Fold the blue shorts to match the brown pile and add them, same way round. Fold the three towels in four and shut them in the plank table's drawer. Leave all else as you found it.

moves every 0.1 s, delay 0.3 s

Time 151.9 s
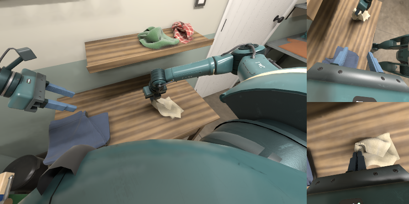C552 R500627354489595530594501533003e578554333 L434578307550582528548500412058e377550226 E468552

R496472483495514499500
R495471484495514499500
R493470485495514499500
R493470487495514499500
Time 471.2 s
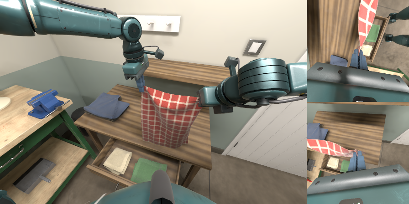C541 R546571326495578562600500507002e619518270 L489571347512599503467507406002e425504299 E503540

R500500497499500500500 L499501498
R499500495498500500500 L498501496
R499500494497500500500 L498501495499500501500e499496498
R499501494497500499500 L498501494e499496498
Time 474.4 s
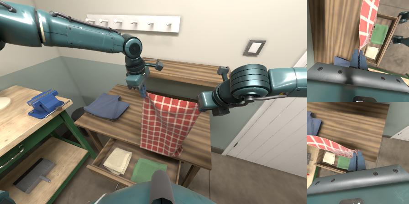C541 R550582331494586551599500511002e620522272 L491582354516598514468518407002e426508301 E503540

R506510516501498501500e500503501 L506509517506500498500e507505504
R506512516501497501500 L506512517506500498500e508505504
R505512516 L506513517506500498500
R506513516501498500500 L506513517506500498500
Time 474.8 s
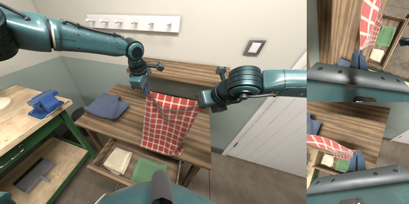C541 R552585338493585553599500514002e620524273 L494585361518596521469526409002e429511303 E503540

R505514517502498500500 L506514517506501498500
R505515516502497500500 L506513517505500498500e502518508
R506515515501497500500 L506514516505500498500
R506515515501497500500 L505514517505500498500
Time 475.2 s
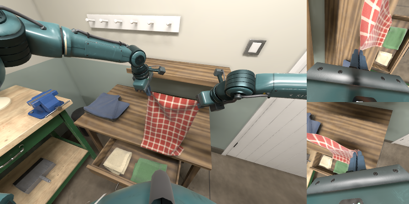C541 R555590345490584554598500517002e620527274 L496591368521594529469534411002e432515306 E503540

R505515516502497501500 L506515516505500499500
R505515516502497501500 L506515515504500499500
R505516515502497501500 L506515515504500498500
R505516514502497500500 L505516516505500498500
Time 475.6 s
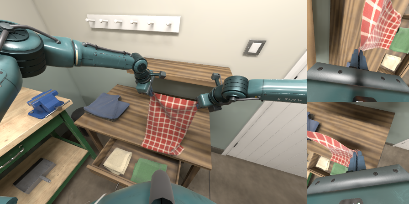C541 R557597352488582555598500522002e619531276 L499597375523591534470540414002e434522309 E503540

R505516514501497500500 L505516515505500499500
R505516514501497501500 L505515515504500499500
R504515513502497501500 L505514514504500498500
R504515513502497500500 L505514513504500498500
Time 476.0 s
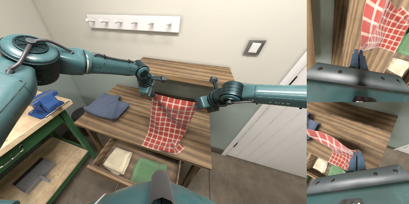C541 R559604358485581556597500526002e618535278 L501604381525588540471546416002e437528311 E503540

R504514512501497500500e495504506 L505514513504500499500e512512503
R504514512501497501500e495503506 L504514513503500499500e512512502
R504514512501497501500 L505513512503500499500
R504514511501497500500 L504513511503500499500
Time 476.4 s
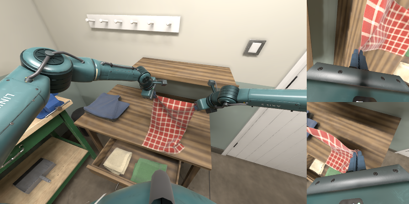C541 R561610364482580557595500530002e617538281 L503610387526586544472551419002e441534312 E503540

R504512510502498500500 L504512511502500499500
R504512510501498501500 L504511511502500499500
R503512510501498501500 L504511510503500499500
R503512509501497500500 L503511509503500499500
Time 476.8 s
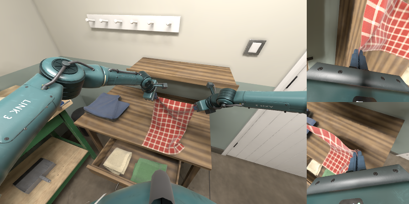C541 R563616368479579558594500534002e615540283 L504615392527584547472554420002e445541313 E503540

R502511508501497500500 L503511509502500499500
R503510508501498500500 L504510509502500499500
R503510507501498500500 L503510508502500499500
R502508507 L503508507502500500500
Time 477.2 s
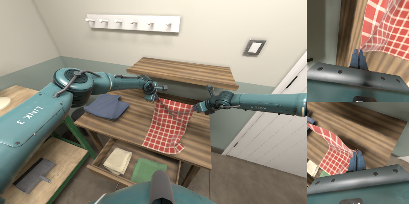C541 R564621372477578558593500537002e613543285 L506620396528582549473556422002e449547312 E503540

R501505504501499501500 L502505505
hold
hold
hold
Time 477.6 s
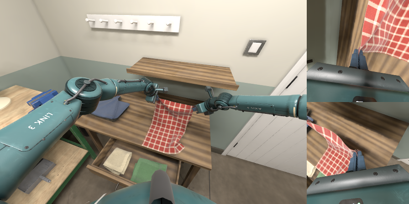C541 R565624375475577559592500539002e611545287 L507624399529581551473558423002e453553312 E503540

hold
hold
hold
hold
